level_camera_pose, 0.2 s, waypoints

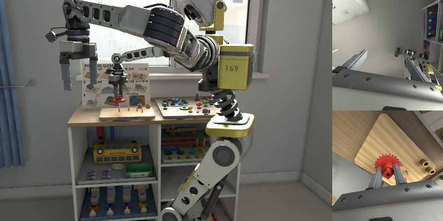R -261 326 1609, 0 100 0, 50 1 87, 30. L -249 136 865, 0 100 0, 37 0 93, 110. Base. Camera 1197, 0 24 97, 100 -1 0
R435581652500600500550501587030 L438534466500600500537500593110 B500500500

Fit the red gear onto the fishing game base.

R435584652500600499550501587021
